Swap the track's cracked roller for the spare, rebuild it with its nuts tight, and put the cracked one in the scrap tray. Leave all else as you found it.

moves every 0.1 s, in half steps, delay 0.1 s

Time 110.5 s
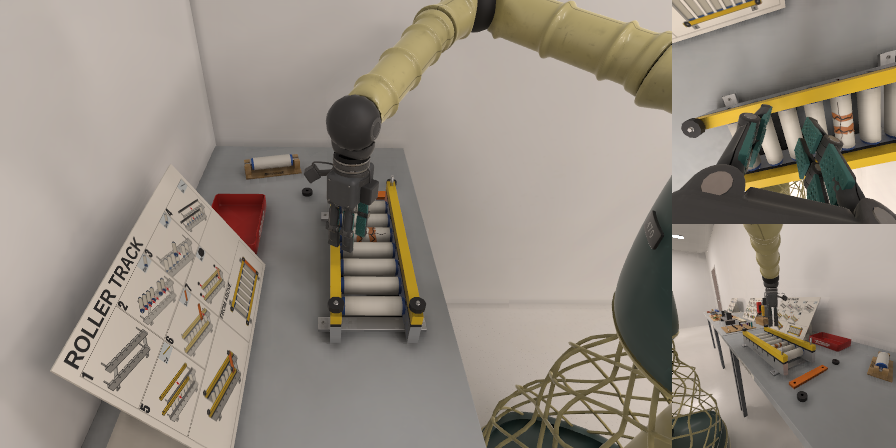C539 R510632400501600500551500586042e576547497

R485500398500516500500e438500433
R488502403498516501500e446498435
R488504411498518501500e451504438
R490508433500516500500e462510452
R494516455500512500500
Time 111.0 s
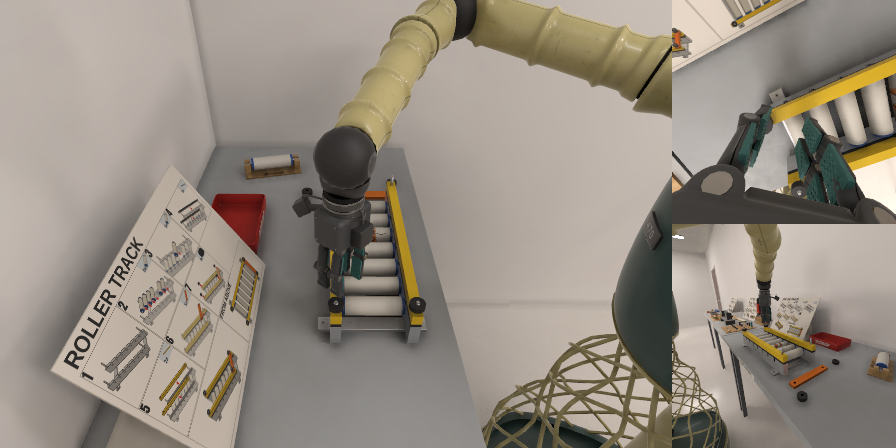C539 R506632374501600500565500576042e560547479

R498512479
hold
hold
hold
R498516501
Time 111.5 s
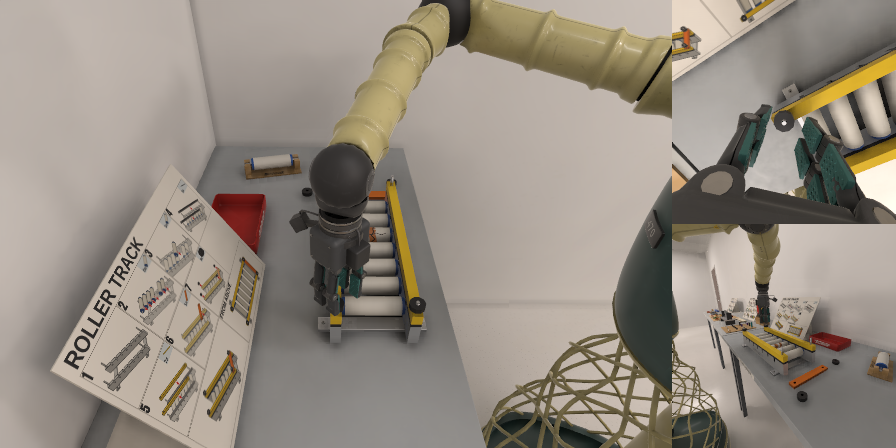C539 R506634368501600500569500572042e556549474

R497530503500498500500
R499534502
R499526502e499518502
R499514502
hold
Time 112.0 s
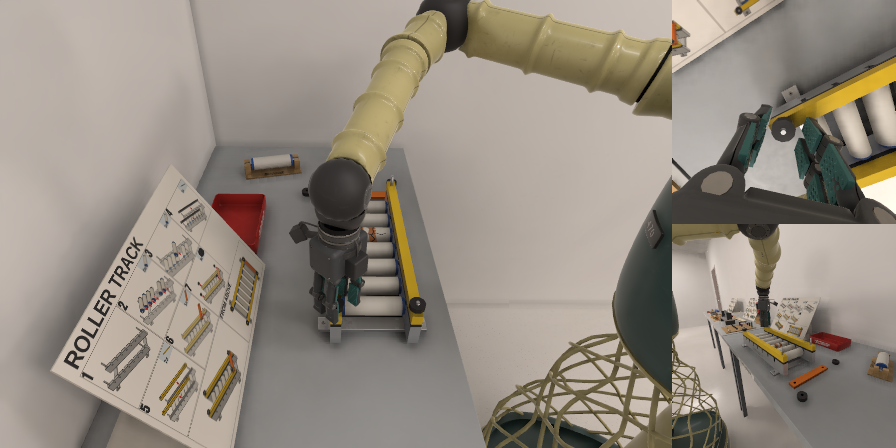C539 R505640368501600500568499573042e556552474

R500498500500500500460
R501498498500500500460
R501500498500500500460
R501500498500500500473
R502500501
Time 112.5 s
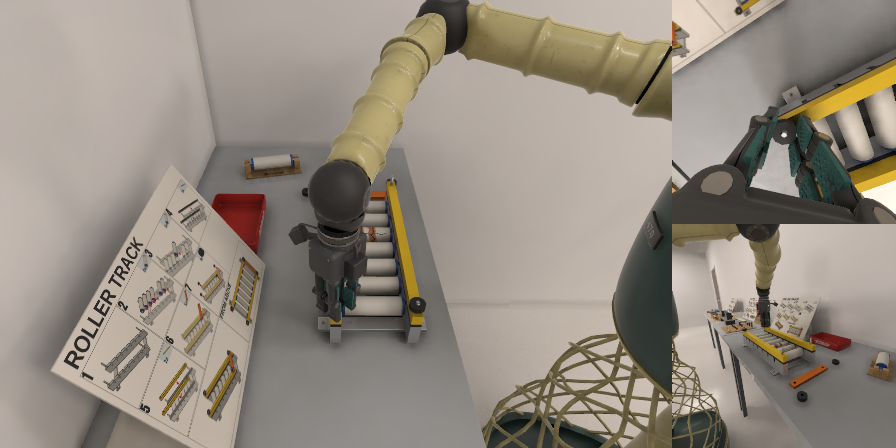C539 R505641368501600500568500573025e556552474

hold
hold
R502500501500458500500e500502500
R502500501500416500500e500502500
R502500501502400501500e500502500
R502500501502400501500e500504500
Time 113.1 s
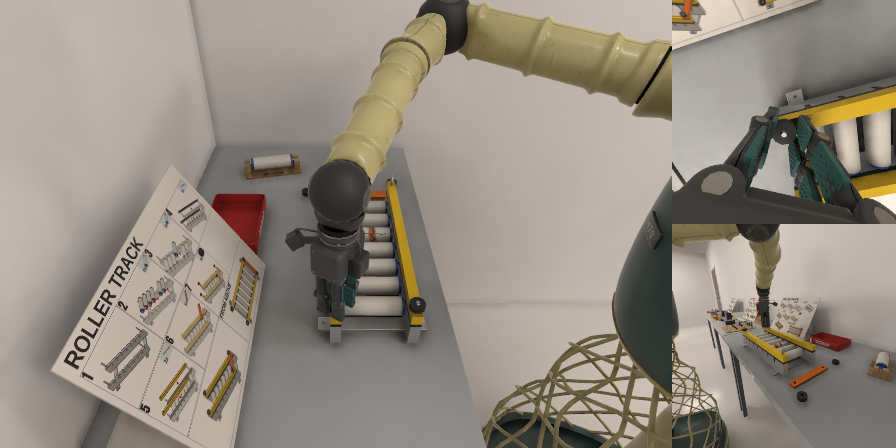C539 R505641368501600500543500590025e556553474

R502500501502400501500e499502498
R502500501502400501500e499500498
R502500501502400501500e499500498
R502500501502400501500e499500498
R502500501502400501500e499500498
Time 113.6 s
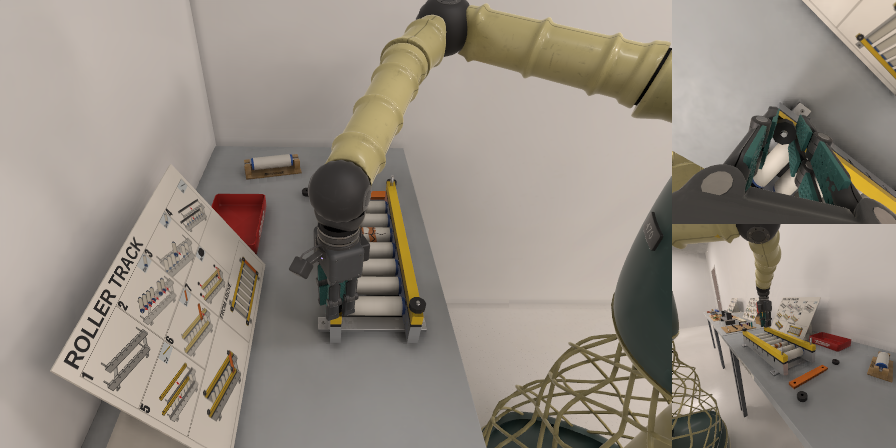C539 R505641368501600500461501592024e556554474

R502500501502400501500e499500498
R502500499502400501500e498504499
R502500499503400503500e499500498
R502500499501398502500e500500500
R502500501502398501500e500502500
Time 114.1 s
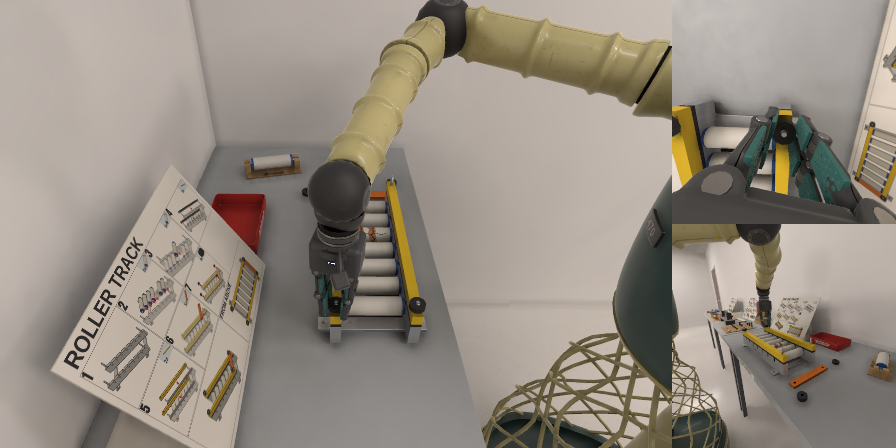C539 R505641368500600500401500513024e556554474

R502500501502400501500e500498500
R502500499502400501500e501500502
R502500499502400501500e501500502
R502500499500400500500e501500502
R502500499500400500500e501500502
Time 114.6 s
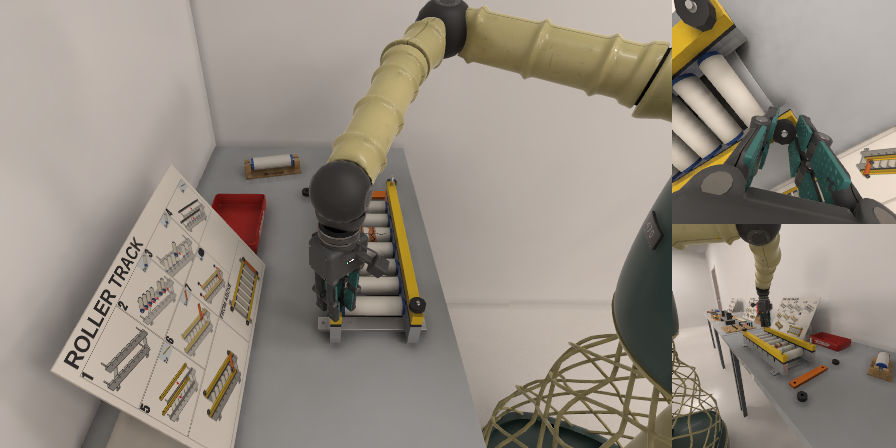C539 R505641368500600500432500427024e556555474

R502500501502400501500e501500502
R502500501502400501500e501502502
R502500501502400501500e501500502
R502500499502400501500e500500500
R502500499502400501500e500500500
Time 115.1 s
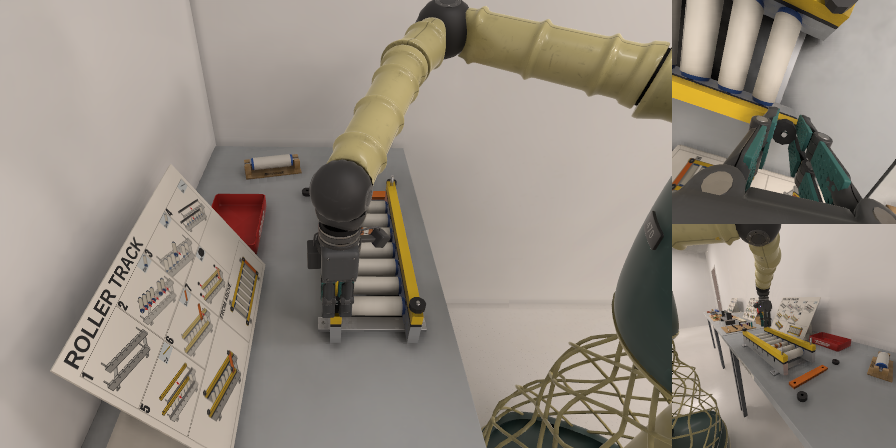C539 R505641368500600499519499402024e556555474

R502500501502402501500e500500500
R502500501502432501500
hold
hold
R502500501502500501500
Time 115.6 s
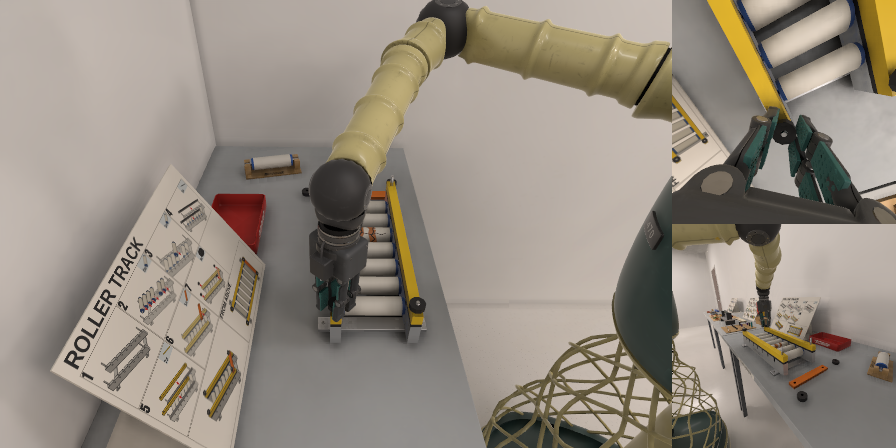C539 R505641368500600499576499435024e556555475

hold
R502500501502500501512
hold
hold
hold
R501500498500504500500
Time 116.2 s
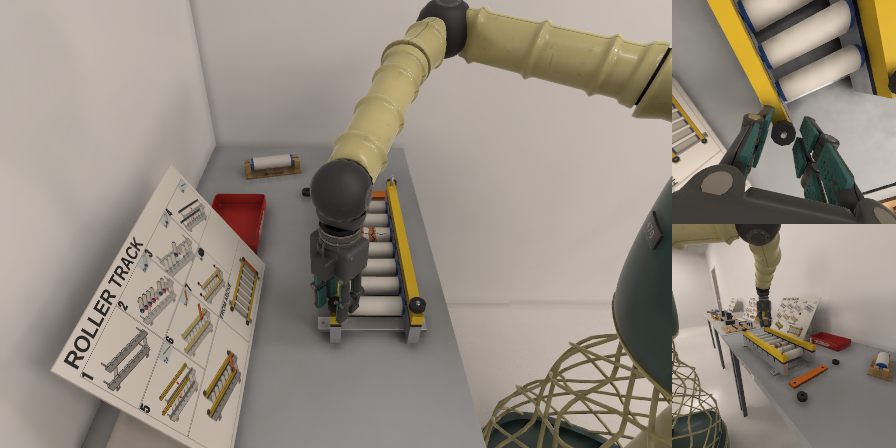C539 R505641368500600499577500436037e556555475

R501500498500534500500e500502500
R500500500500572500500e500502500
R500500500500594500500e500500500
R500498500500598500500e500496500
R501500498500598500500e500498500
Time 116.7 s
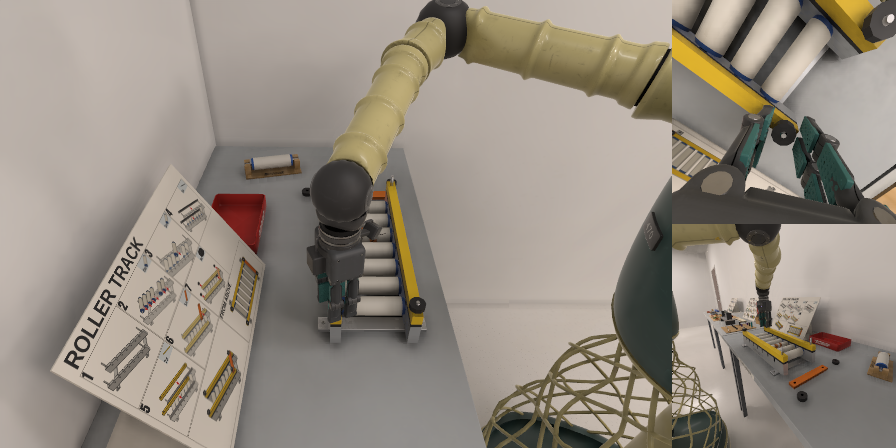C539 R505641368500600500532500405037e556555474

R501500498500600500500e500498500
R500500500500600500500e500498500
R500498500499602502500e500496500
R500500500499602502500e500498500
R500502500498602499500e500500500
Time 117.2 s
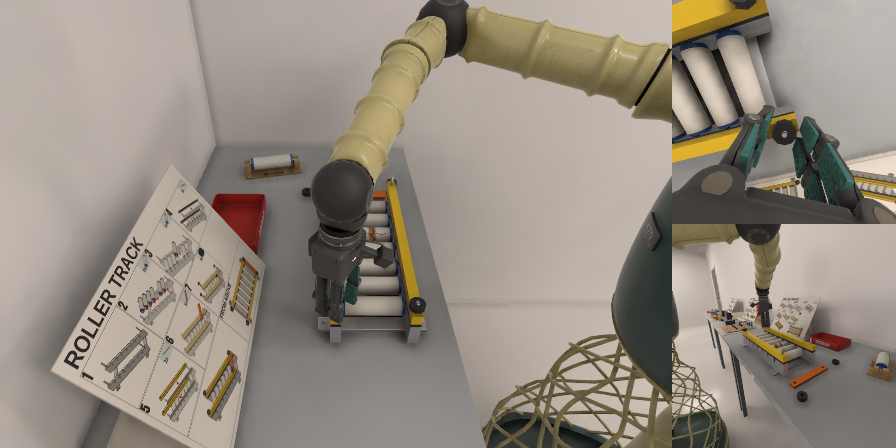C539 R505641368499600500441500419037e556554474

R501500498498604499500e499500498
R500500500500604500500e499498498
R500500500500604500500e498502499
R501500498498604499500
R500500500498604499500e500498500
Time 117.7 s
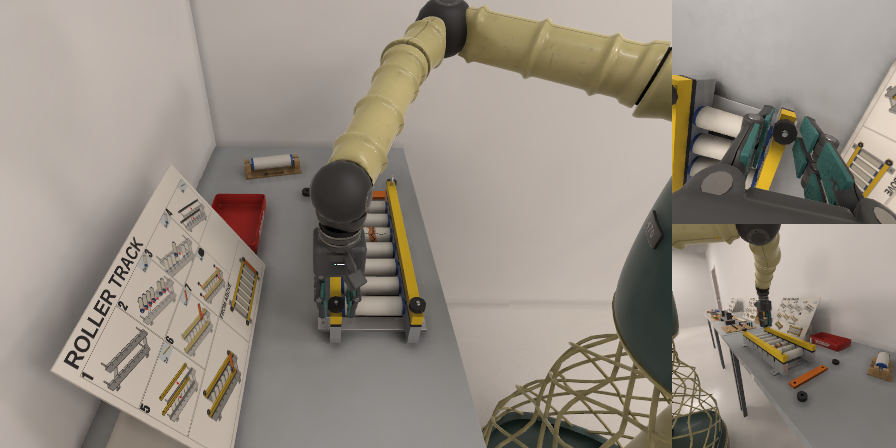C539 R505641368500600500400500504037e556554474

R500500500500602500500e500504500
R500498500500604500500
R501498498500604500500e499496498
R501500498500602500500e500502500
R500502500500602500500e500500500
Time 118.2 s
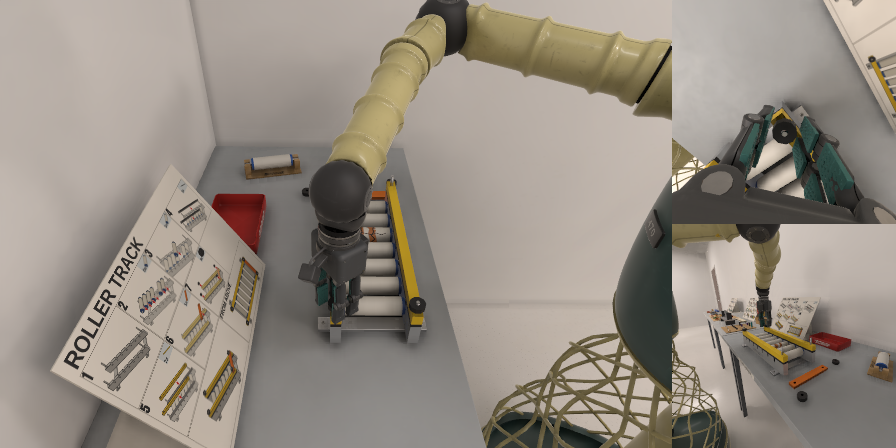C539 R505641368500600501448500585037e555553474

R500500500500604500500e500498500
R501498498498604499500e501500502
R501500498498602499500e501500502
R500500500500604500500e501498502
R500500500500604500500
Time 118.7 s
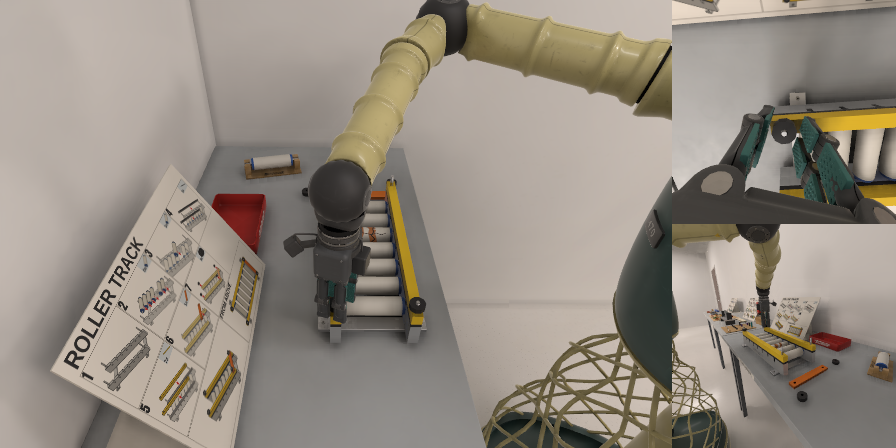C539 R505641368501600500533500594037e555553474

R500500500500602500500e500496500
R500498500500602500500
R500500500499604502500e502494501
R500498500499580502500
R500498500498538499500
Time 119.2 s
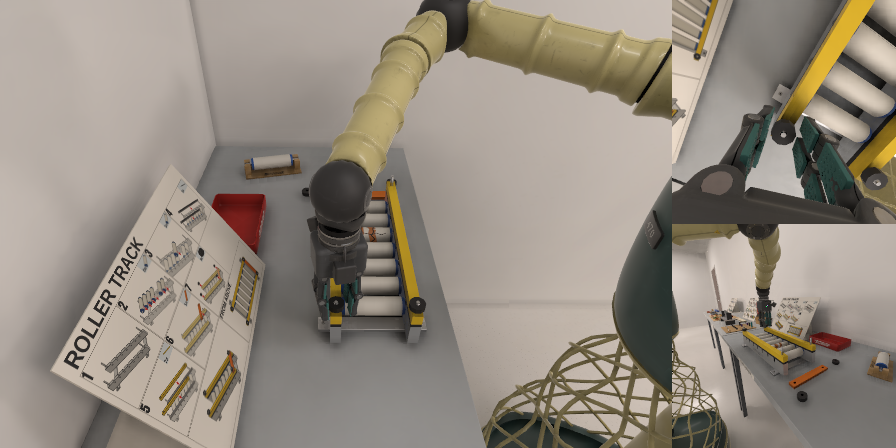C539 R505641368500600500598500517037e555551473

hold
R502502499
R501502498500500500463
Re499508502
hold
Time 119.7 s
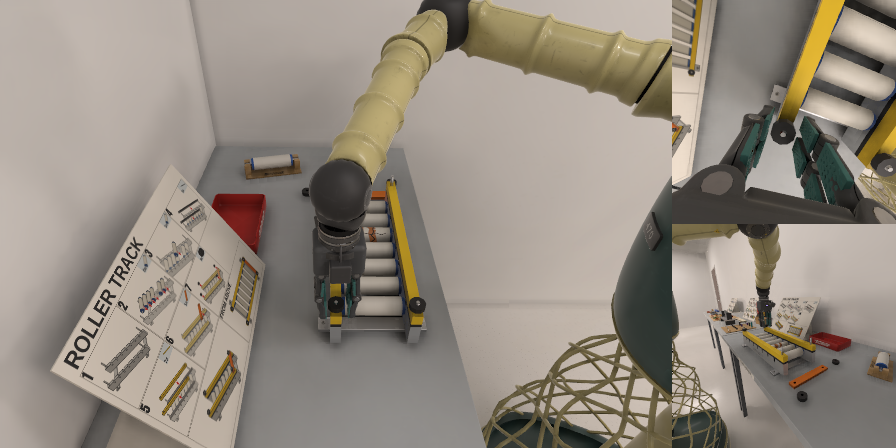C539 R505641368500600499600500508036e556551473

hold
hold
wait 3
R502500501502458501500e500500500
R502500501502416501500e500502500
R502498501502400501500e500502500
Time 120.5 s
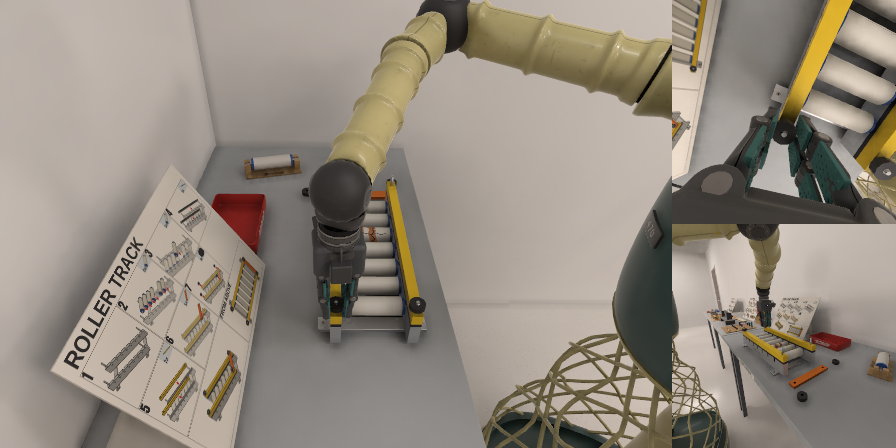C539 R505641368500600499598500520024e556552474

R502498501502398501500e499500498
R502500501502400501500e499500498
R502500501502400501500e499500498
R502500501502398501500e499502498
R502500501502398501500e499502498
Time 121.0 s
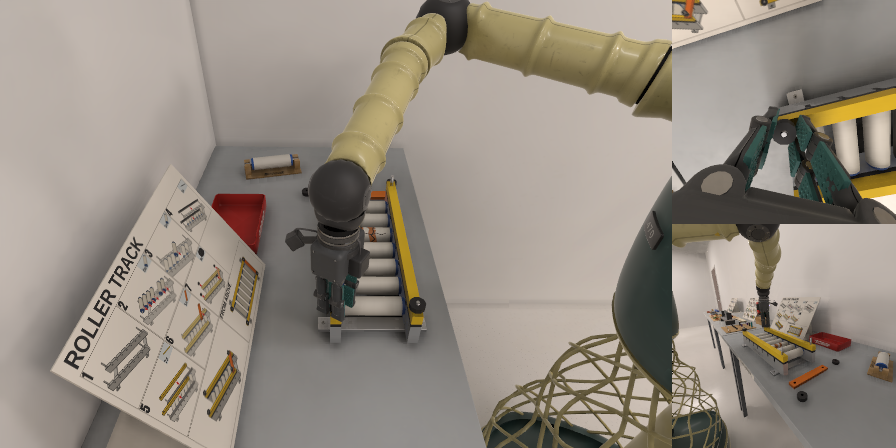C539 R505641368501600499542500591024e556553474

R502500501502400501500e499502498
R502500501502400501500e499500498
R502500501502400501500e499500498
R502500501504400501500e498504499
R502498501503398503500
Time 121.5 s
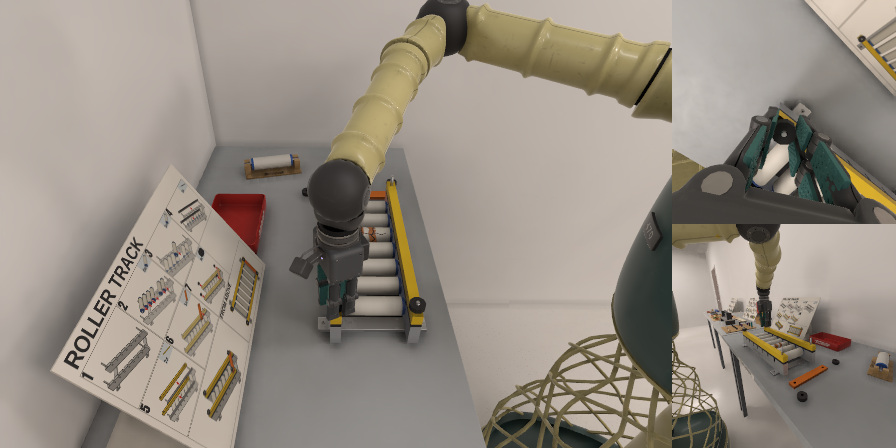C539 R505641368501600499459501591024e556553474

R502498501501400502500e499500498
R502498499502400501500e500504500
R502498499502400501500e499502498
R502500499501398502500e500500500
R502500499501400502500e500500500
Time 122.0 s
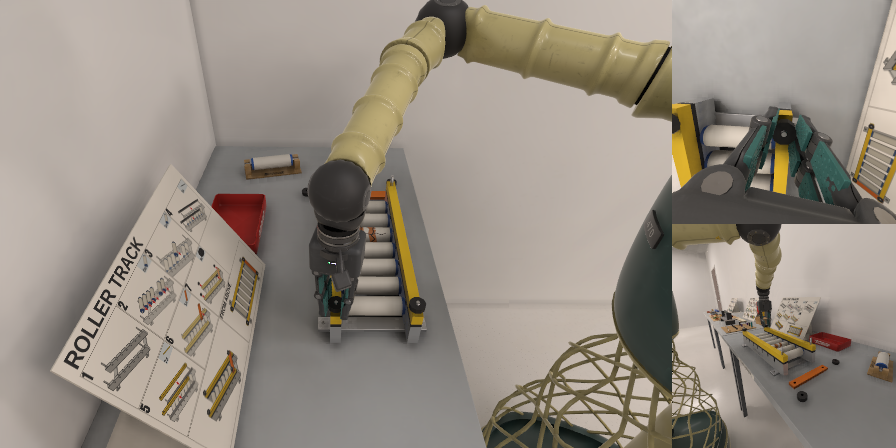C539 R505641368501600500402501520024e556554474

R502500499501400502500e500500500
R502498501501398502500e501500502
R502498501502398501500e501502502
R502498501502400501500
R502498499502400501500e500500500
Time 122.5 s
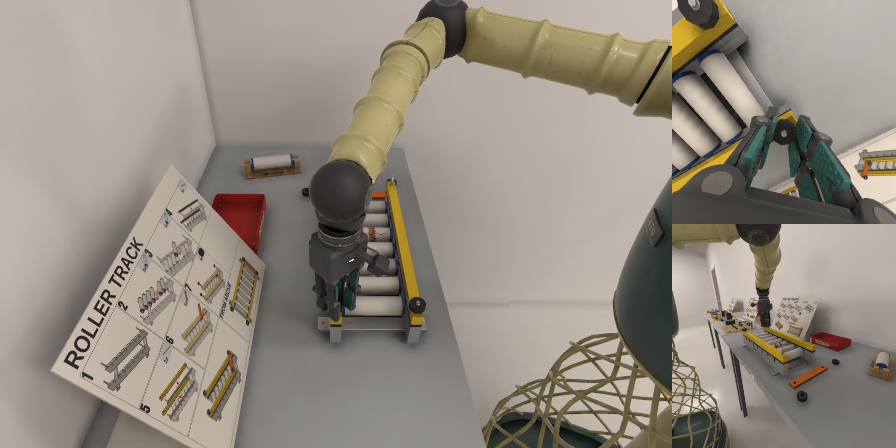C539 R505641368500600500433500425024e556555474

R502500499502400501500
R502500501502400501500e500502500
R502500501502400501500e503504505
R502500501502400501500e500504500
R502500501502400501500e499502498
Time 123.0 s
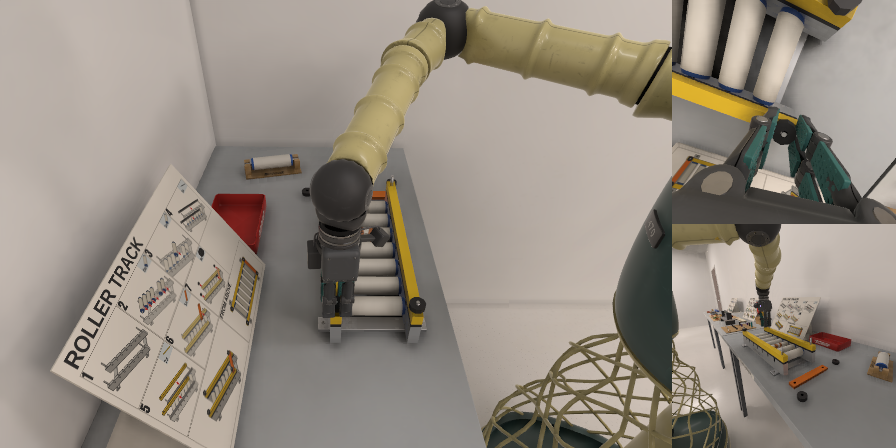C539 R505641368499600499521499402024e556555475

R502500499502400501500e499500498
R502500499502426501500
R502500501502466501500
hold
hold
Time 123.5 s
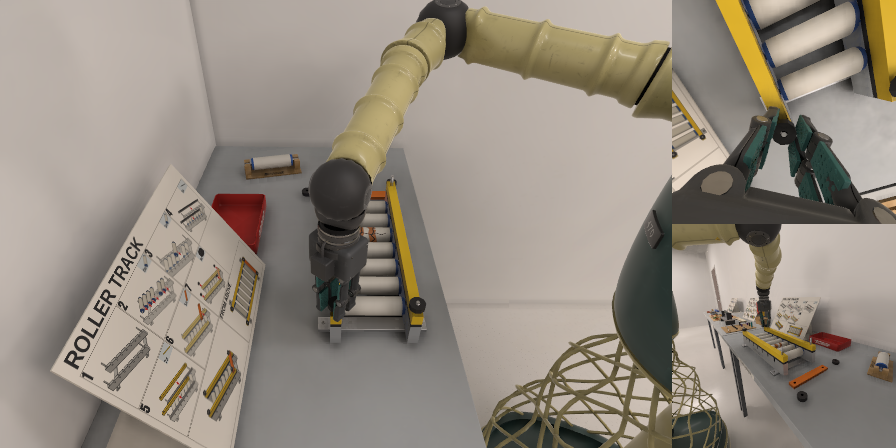C539 R505641368500600499580499440024e556555475

R502500501502500501512
hold
hold
hold
R501498498500510500500
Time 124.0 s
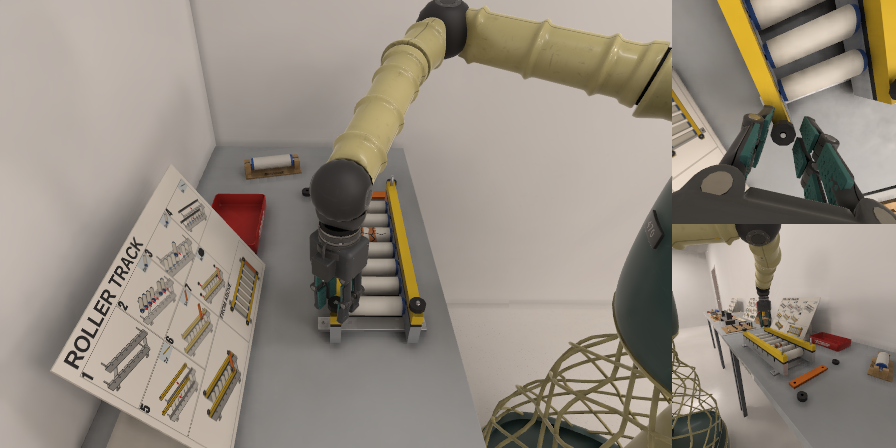C539 R505641368500600499580500440037e556555475

R501498498500546500500e500500500
R500500500500582500500e500502500
R500500500500596500500e500500500
R500500500500598500500e500498500
R500500500500598500500e500498500
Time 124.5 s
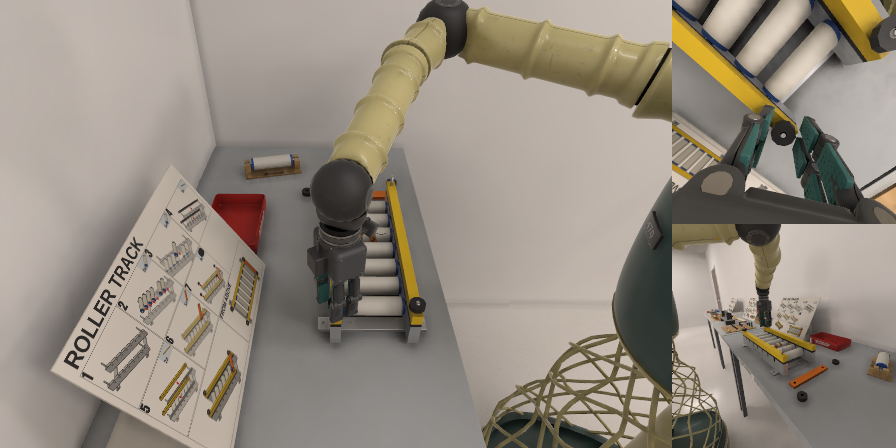C539 R505641368500600500541500409036e556555475

R500500500500600500500e500498500
R500498500500600500500e500496500
R501500498500602500500e500496500
R501500498499604502500e500498500
R501500498500604500500e500498500
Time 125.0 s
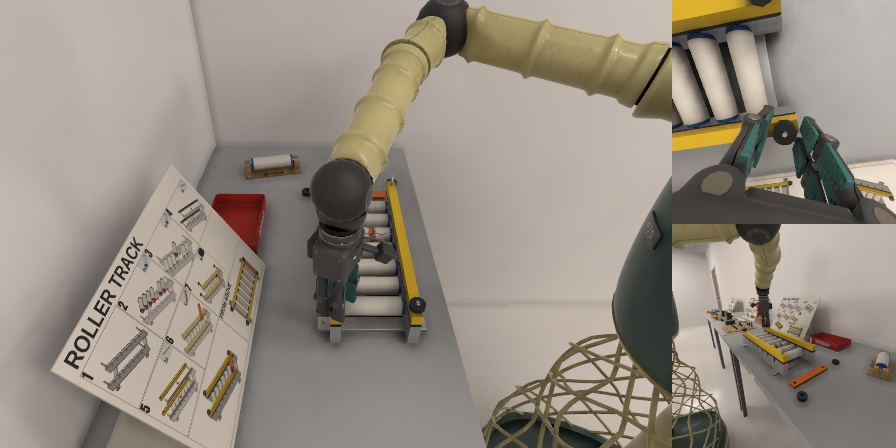C539 R505640368500600500458500409036e556554474

R500500500498602499500e499500498
R500500500498604499500e500498500
R500500500500604500500e500496500
R500500500500604500500e499498498
R501500498500602500500e500500500
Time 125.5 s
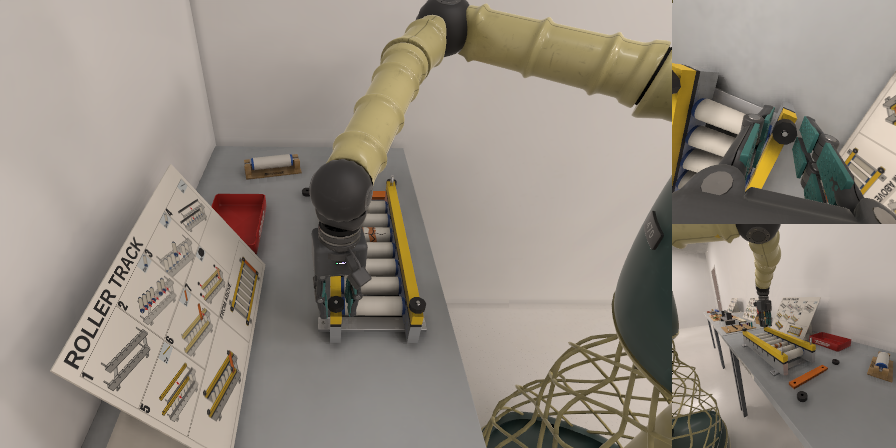C539 R505641368500600500400500494036e556554474

R501500498500602500500e500498500
R500500500500604500500e500498500
R500498500500604500500e500496500
R500500500498604499500e500498500
R501500498498604499500e500498500
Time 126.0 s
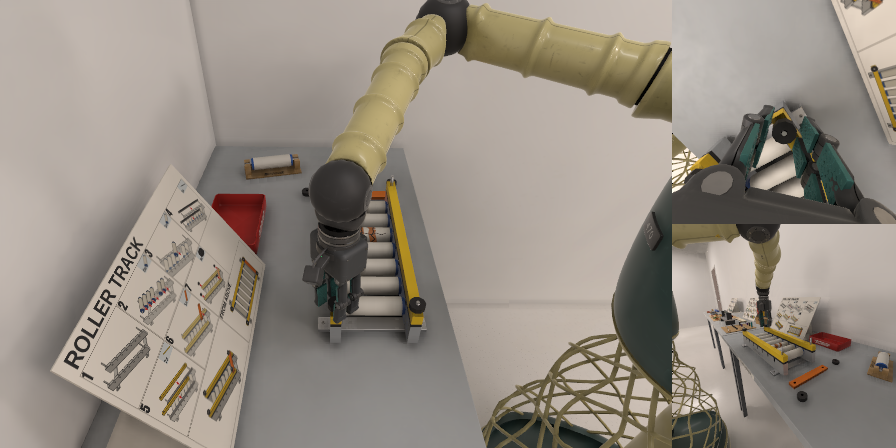C539 R505640368500600501432500574036e555553474

R500500500500602500500e500498500
R500500500500602500500e500500500
R501500498500604500500e500498500
R501500498500604500500e500498500
R500500500500604500500e501498502
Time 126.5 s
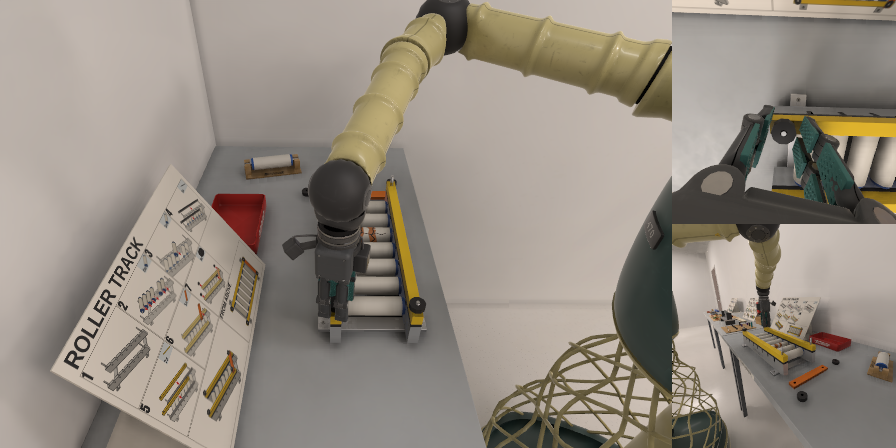C539 R505641368501600500533500594036e555553473

R500498500498604501500e503496505
R500498500498602501500e502492501
R500500500500600500500e500498500
R501500498500568500500
R500498500500526500500
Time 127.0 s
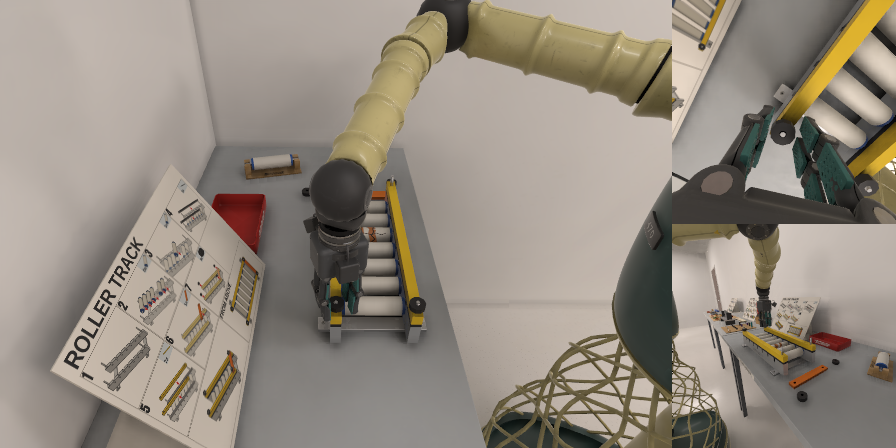C539 R505641368500600499594500535036e556552474

hold
R500498500500500500463
hold
R501500498
hold
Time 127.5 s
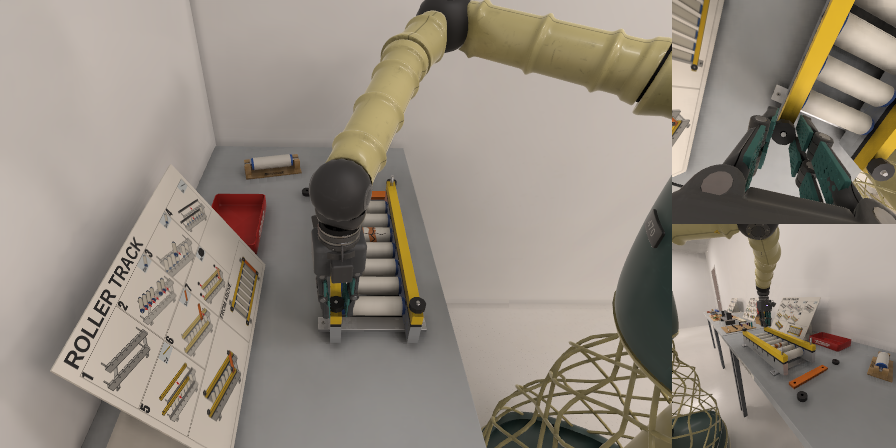C539 R505641368500600500599500514025e556551474

hold
hold
R502500499500456500500e500504500
R502500499500412500500e500504500
R502500499500398500500e500504500
R502500499502396501500e500502500
